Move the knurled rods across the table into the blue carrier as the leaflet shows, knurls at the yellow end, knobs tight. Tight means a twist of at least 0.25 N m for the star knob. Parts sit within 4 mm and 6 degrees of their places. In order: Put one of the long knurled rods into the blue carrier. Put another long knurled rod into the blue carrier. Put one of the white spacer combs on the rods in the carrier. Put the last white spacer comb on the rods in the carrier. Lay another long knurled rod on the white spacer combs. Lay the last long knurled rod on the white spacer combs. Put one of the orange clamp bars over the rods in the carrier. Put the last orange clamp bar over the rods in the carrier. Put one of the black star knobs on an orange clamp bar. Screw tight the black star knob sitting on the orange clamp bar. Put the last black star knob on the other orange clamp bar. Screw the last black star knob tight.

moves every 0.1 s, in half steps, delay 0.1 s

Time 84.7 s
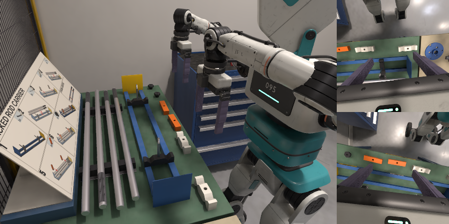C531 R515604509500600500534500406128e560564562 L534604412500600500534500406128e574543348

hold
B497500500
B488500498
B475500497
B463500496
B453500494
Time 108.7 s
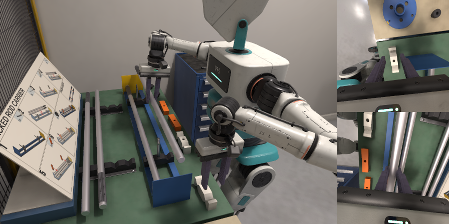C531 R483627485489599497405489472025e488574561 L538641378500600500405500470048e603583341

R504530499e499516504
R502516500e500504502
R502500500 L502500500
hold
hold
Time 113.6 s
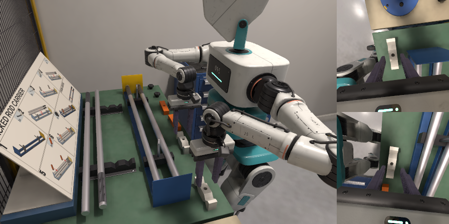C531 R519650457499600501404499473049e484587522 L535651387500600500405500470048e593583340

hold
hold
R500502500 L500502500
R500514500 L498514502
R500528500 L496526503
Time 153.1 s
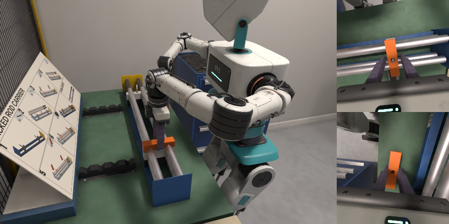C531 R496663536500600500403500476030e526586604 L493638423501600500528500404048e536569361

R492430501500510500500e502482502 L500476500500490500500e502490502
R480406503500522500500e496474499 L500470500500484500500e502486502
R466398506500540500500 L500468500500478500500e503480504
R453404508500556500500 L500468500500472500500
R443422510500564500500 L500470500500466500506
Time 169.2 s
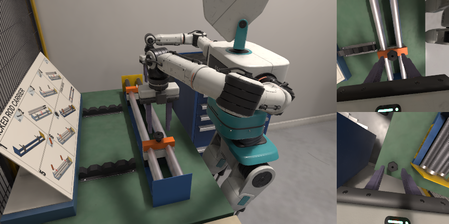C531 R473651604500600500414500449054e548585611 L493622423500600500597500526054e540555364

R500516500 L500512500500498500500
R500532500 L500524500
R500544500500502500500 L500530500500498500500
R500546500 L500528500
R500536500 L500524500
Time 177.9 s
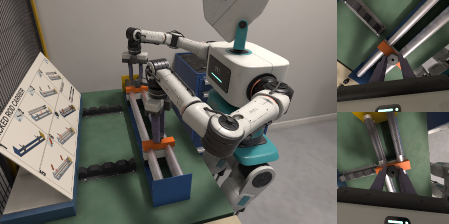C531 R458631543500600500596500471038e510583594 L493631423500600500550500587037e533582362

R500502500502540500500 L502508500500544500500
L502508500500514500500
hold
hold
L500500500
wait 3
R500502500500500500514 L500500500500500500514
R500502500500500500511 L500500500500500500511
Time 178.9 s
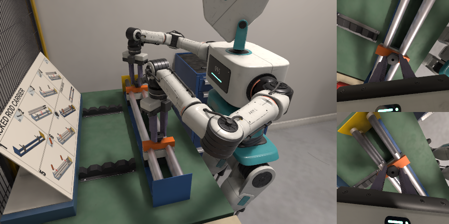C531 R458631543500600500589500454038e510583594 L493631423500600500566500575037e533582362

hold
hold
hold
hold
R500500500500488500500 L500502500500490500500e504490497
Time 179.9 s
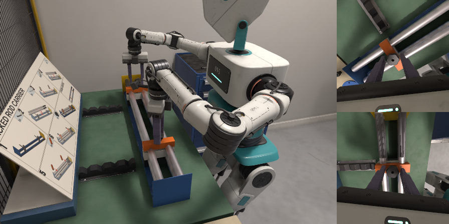C531 R459631543500600500598500520049e510583594 L493631423500600500506500600048e534579362

R500500500500392500500 L500500500500394500500
R500500500500392500500 L500498500500394500500
R500500500500392500500 L500500500500394500500
R500500500500392500500 L500500500500394500500
R500500500500392498500e500494500 L500500500500394500500e502490500
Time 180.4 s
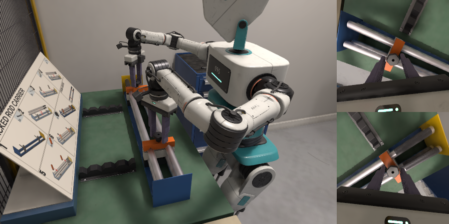C531 R458631543500600500523500597049e510584593 L494631423500600500413500549048e535577361

R500500500500392498500 L500500500500394500500
R500500500498392500500 L500500500500392500500
R500500500498392500500 L500500500500394500500e502490500
R500500500500394500500 L500498500500394500500
R500500500500394500500 L500498500500394500500
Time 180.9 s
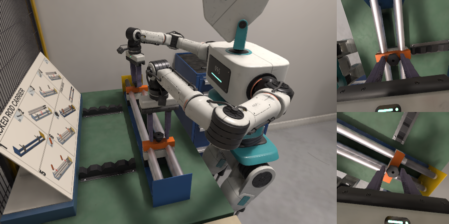C531 R459631543501600500429500570049e510583593 L493631423500600500412500452048e535574361

R500500500500392500500 L500500500500394500500e502490500
R500500500500392500500 L500500500500394500500
R500500500500392500500 L500500500502394500500
R500500500500392498500 L500500500502394500500e504488499
R500500500500392498500 L500500500500394500500
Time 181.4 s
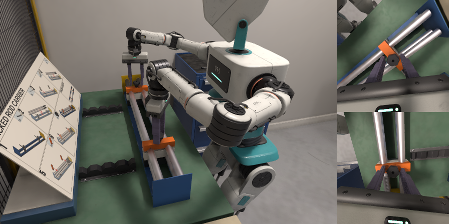C531 R458631543500600500403501475049e510584593 L494631423500600500495500400048e536572361

R500500500498392500500 L500500500500394500500
R500500500498392500500e502494502 L500500500500394500500e502486502
R500500500500392500500 L500500500502394500500
R500498500500392500500 L500500500502394500500
R500500500500392500500 L500500500500394500500
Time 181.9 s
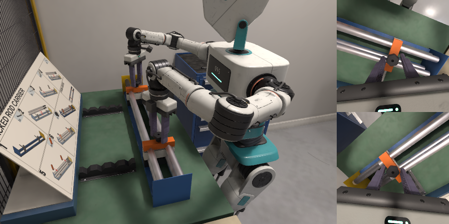C531 R459631543500600500462500407049e510584594 L494631423500600500576500435048e536569361

R500500500500394500500 L500498500500394500500e504482501
R500500502500394500500 L500500500500394500500
R500500500500402500500 L500500500500404500500
R498500500500442500500 L500500500500442500500
hold
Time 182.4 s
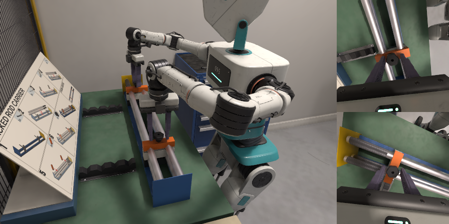C531 R458631543501600500555500416049e510584593 L493631423500600500597500524048e537566362

R500500500500498500500
R502500500500500500460 L500500500500500500460
R500500500500500500460 L500500500500500500460
R500500500500500500460 L500500500500502500460
R500500500500500500460 L500500500500502500460
L502500502500500500490
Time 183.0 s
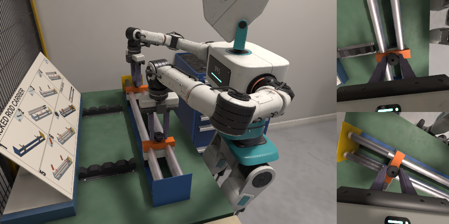C531 R458631543501600500556500417038e510584593 L493631423500600500597500525038e537566362

L502500502500500500490
R500500500500510500500 L502500502502510500490
R500500500500550500500 L502500502500550500500
R500500500502590500500 L502500502500590500500
R500500500502606500500e500494500 L502500502500606500500e498512498
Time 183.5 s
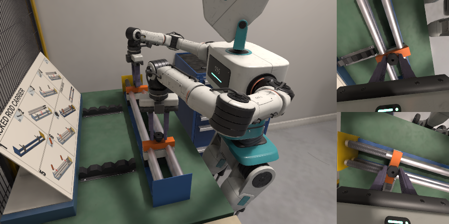C531 R458631543501600500532500405038e510585593 L493631423500600500600500500037e537566362

R500500500502608500500 L502500502500608498500
R500500500502608500500 L502500502500610498500e496510501
R500500500502608500500 L502500502500610500500
R500500500502608500500 L504500499500610498500
R500500500502608500500 L504500499500610498500e498508500
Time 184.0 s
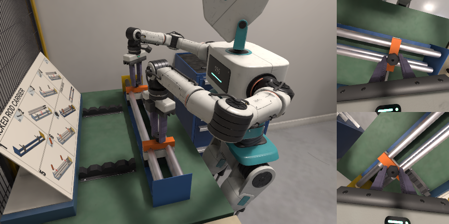C531 R458631543500600499436500424038e510584594 L493631423500600500552500415037e536570361

R500500500502608500500 L504500499500610500500
R500500500502606500500e498496500 L504500499500610500500
R500500500502606500500 L504500499500608500500
R500500500502608500500 L504500499498608500500
R500500500502608498500 L504500499498610500500
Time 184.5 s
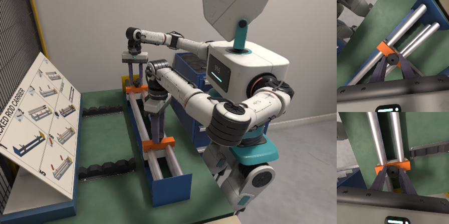C531 R458631543500600500401500515038e510584594 L493631423500600500454500411037e536572361

R500500500500608498500 L504500499498610500500e500504500
R500500500500608500500e500494500 L504500497498610500500e502496500
R500500500500608500500 L504502497498610500500
R500500500500608500500 L504502497498608500500
R500500500500608500500 L502502498498608500500
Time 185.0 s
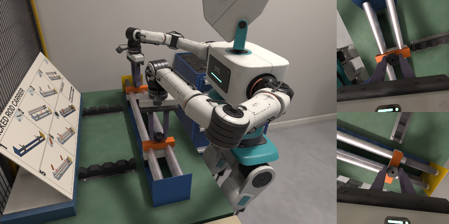C531 R458631543500600500472500596038e510583594 L493631423500600500400500504037e535575361

R502500500500608500500 L502502498500610500500
R502500500500608500500 L502502498500610500500
R502502500500608500500 L502502498500610502500e500506500
R500502500502608500500 L502502498500608502500
R500502500502608500500e502494500 L502502498500608502500
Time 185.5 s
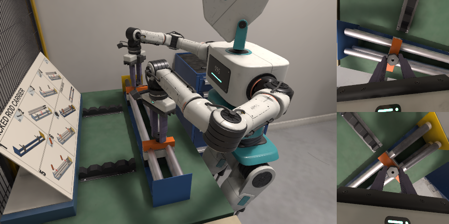C531 R458631543500600500568500574038e510584593 L493631423500600500452500588037e534578361

R500502500502608500500 L502502498500608502500
R500502500502608500500 L500502500500608500500
R500502500502608500500 L500502500500608500500
R500502500502608500500 L502502500500610500500e500506500
R500502500502596500500 L502502500500598500500
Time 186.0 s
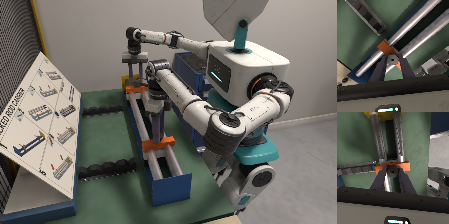C531 R458631543500600500599500490038e510583594 L493631423500600500542500591037e534580362

R500502500502556500500 L502502500500558500500
R500500500502518500500
hold
L502500500500500500500
R500500500500500500500
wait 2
R500500500500500500515 L502500500500500500514
R500500500500500500511 L502500500500500500511
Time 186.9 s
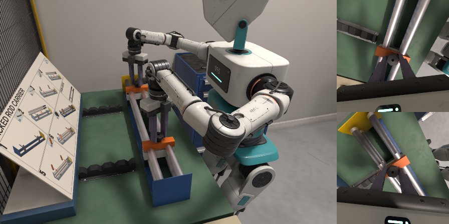C531 R458631543500600500590500456038e510583594 L493631423500600500572500570037e534580362

hold
hold
L500500500500498500500
hold
R500502500500490500500 L498502500500488500500
R500500500500450500500e500494498 L500500500500450500500
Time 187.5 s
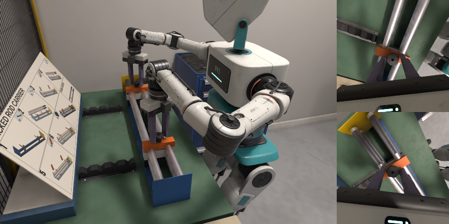C531 R458631543500600500590500457049e510584594 L493631423500600500571500571048e534580362

R500500500500412500500 L500500500500412500500
R500500500500396500500 L500500500500394500500e502488500
R500500500500392500500 L500500500500392500500
R500498500500392500500e500496498 L500498500500392500500
R500500500500392500500 L500500500500392500500
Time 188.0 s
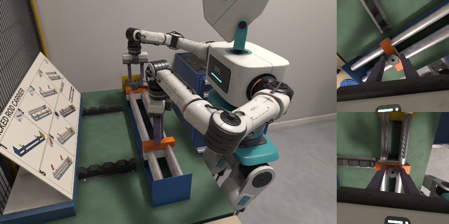C531 R458631543500600500595500531049e510584594 L493632423500600500502500600048e534578361

R500500500500392500500 L500500500500392500500
R500500500500392500500 L500500500500392500500
R500500500500394500500 L500500500500392500500e502490500
R500500500500394500500 L500500500500394500500
R500500500500392498500 L500498500500394500500
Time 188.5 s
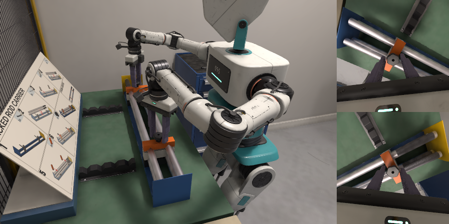C531 R458631543500600500523500597049e510584593 L493632423500600500415500553048e535577361

R500500500500392498500 L500500500500392500500e502490500
R500500500498392500500 L500500500500392500500
R500500500498392500500e503496504 L500500500500392500500
R500500500500394500500 L500500500500392500500
R500500500500394500500 L500500500500392500500
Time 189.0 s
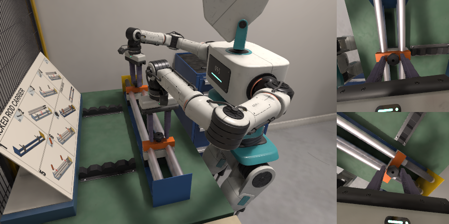C531 R458631543500600500428500570049e510584593 L493631423500600500411500455048e535574361

R502500500500392500500 L500500500500392500500e502488502
R500498500500392500500e498500500 L500498500500392500500
R500498500500392498500 L500498500500392500500
R500500500500392498500 L500500500502394500500
R500502500500394500500 L500502500502394500500
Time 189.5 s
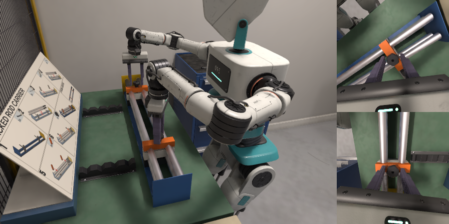C531 R458631543500600500403500475049e510584593 L493631423500600499493499400048e536571361

R500500500500394500500 L500500500500392500500e504490499
R500500500500392500500e498498502 L500500500500392500500
R500500500500392500500 L500498500500392500500
R500498500500392498500 L500500500500392500500
R500500500500392498500 L500500500500392500500e504484501
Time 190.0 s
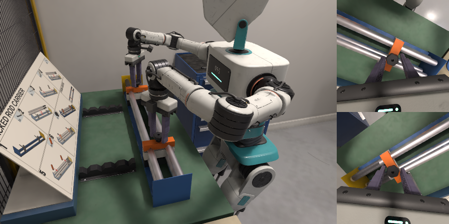C531 R458631543500600500481500402049e510584593 L493631423500600500587500451048e536568361

R500500500498394500500 L500500500502392500500
R500500500500404500500e500498502 L500498502502404500500
R500500500500442500500 L500500500500444500500
L500500500500482500500
R500500502500498500500
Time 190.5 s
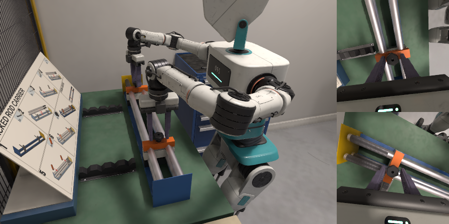C531 R458631543501600500555500416049e510584593 L493631423500600500597500526048e537566362

R500500500500500500460 L500500500500500500460
R500500500500500500460 L500500500500500500460
R500500500500500500460 L500500500500500500460
hold
L500500500500500500460
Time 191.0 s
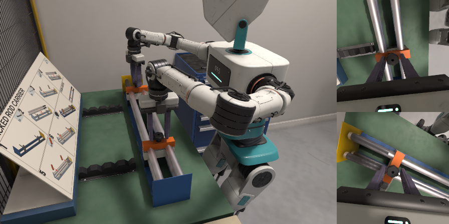C531 R458631543501600500555500417043e510584593 L493631423500600500597500526038e537566362

R500500500500500500462 L502500500500500500490
R500500500500512500500 L502500500500512500490
R500500500500550500500 L502500500500550500490
R500500500502588500500 L502500500500588500500
R500500500502606500500 L502500500500606500500
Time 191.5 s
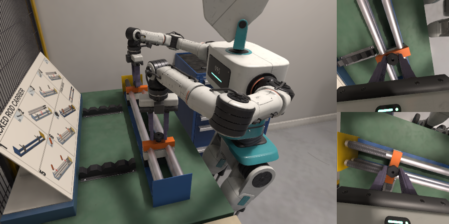C531 R458631543501600500532500405038e510584593 L493631423500600500600500501037e537566361

R500500500502608500500 L502500500500610500500e498508500
R500500500502608500500e500494500 L502500500500610500500e500502500
R500500500502608500500 L502500500500610500500
R500500500502608500500 L502500500500610500500
R500500500502608500500 L502500500500608500500
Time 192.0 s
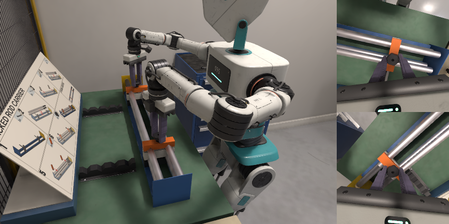C531 R458631543500600499428500431038e510584594 L493631423500600500543500410037e536570361

R500500500502608500500 L502500500500608500500
R500500500502608500500 L504500499500610500500e500510498
R500500500502608498500 L504500499500610500500
R500500500502608498500e496496499 L504500499500610500500
R500500500502608498500 L504500499500610500500
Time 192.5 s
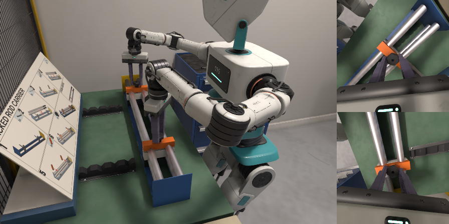C531 R458631543500600500404500526038e510584594 L493631423500600500445500416037e535573361

R500500500502608498500 L504500499500610500500
R500500500502608498500 L502500500500610500500e502506498
R500500500500606500500e500496500 L502500500500610500500e502498500
R500500500500606500500 L502500498500608500500
R500500500500608500500 L502500498500608500500
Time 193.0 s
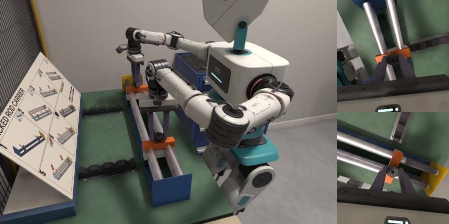C531 R458631543500600500462500593038e510584593 L493631423500600500400500494037e535574361

R500500500500608500500 L502500498500610500500
R500500500500608500500 L502500498500610500500
R500500500502608500500 L502500498500608500500
R500500500502608500500e500494500 L502500498500608500500e500502500
R500500500502608500500 L502500500500610500500
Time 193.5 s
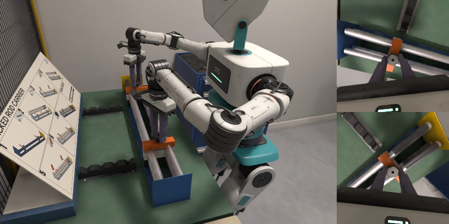C531 R458631543500600500568500573038e510583594 L493631423500600500451500587037e535578361

R500500500502608500500 L502502500500610500500
R500500500502608500500 L502500500500610500500
R500500500502608500500 L502502500500610500500e500502500
R500500500502608500500 L502502500500608500500
R500500500502598500500 L502502500500598500500
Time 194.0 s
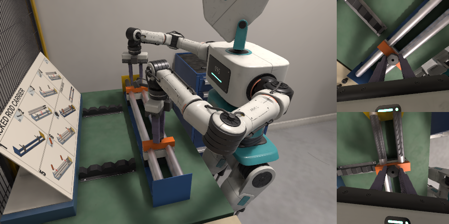C531 R458631543500600500599500489038e510583594 L493631423500600500541500591037e534579361

R500500500502558500500 L502500500500560500500
hold
L502500500500504500500
hold
R500500500502500500514 L502500500500500500514
R500500500502500500511 L502500500500500500511
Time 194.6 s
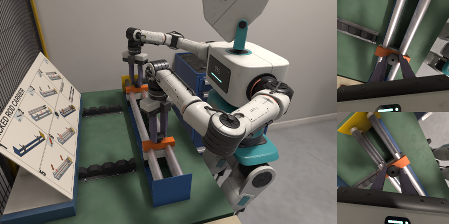C531 R458631543500600500589500455038e510583594 L493631423500600500571500571037e534580362

hold
hold
hold
hold
R500500500500490500500 L500500500500490500500
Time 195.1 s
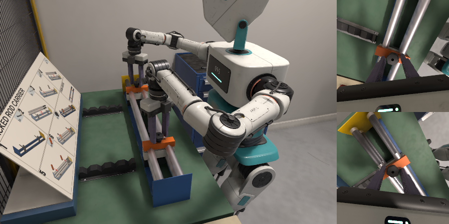C531 R458631543500600500589500455049e510583594 L494631423500600500571500571048e534580361

R500500500500450498500 L500500500500450500500
R500500500500410498500 L500500500500412500500
R500500500500396500500e503494504 L498500500500396500500e502488500
R502500500498394500500 L500500500500392500500
R502498500498392500500 L500500500500392500500
